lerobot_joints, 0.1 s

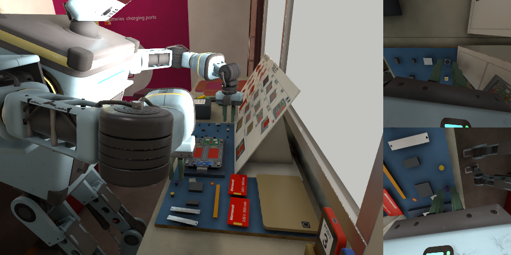R joints 113 27 -102 126 -98 80 11, 338 -72 46, 0 0 -100, -100 1 0, 18. L joints 106 64 -92 102 -95 82 -66, 483 376 46, 0 0 -100, 97 -23 0, 23. Torso joints 436. Base. Camera 491 -656 460, -16 90 -40, 99 15 -4
{"right_j1.pos": 112.6, "right_j2.pos": 26.6, "right_j3.pos": -102.3, "right_j4.pos": 126.5, "right_j5.pos": -98.0, "right_j6.pos": 80.1, "right_j7.pos": 11.3, "right_grip.pos": 17, "left_j1.pos": 105.8, "left_j2.pos": 64.5, "left_j3.pos": -91.6, "left_j4.pos": 101.8, "left_j5.pos": -94.7, "left_j6.pos": 82.3, "left_j7.pos": -65.6, "left_grip.pos": 21, "t1.pos": 435.9, "forward.pos": 0.0, "left.pos": 0.0, "turn_left.pos": 0.0}

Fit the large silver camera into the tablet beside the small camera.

{"right_j1.pos": 112.5, "right_j2.pos": 26.6, "right_j3.pos": -102.3, "right_j4.pos": 126.4, "right_j5.pos": -98.0, "right_j6.pos": 80.1, "right_j7.pos": 11.3, "right_grip.pos": 17, "left_j1.pos": 105.8, "left_j2.pos": 64.5, "left_j3.pos": -91.6, "left_j4.pos": 101.9, "left_j5.pos": -94.8, "left_j6.pos": 82.2, "left_j7.pos": -65.2, "left_grip.pos": 21, "t1.pos": 435.9, "forward.pos": 0.1, "left.pos": 0.1, "turn_left.pos": 0.0}
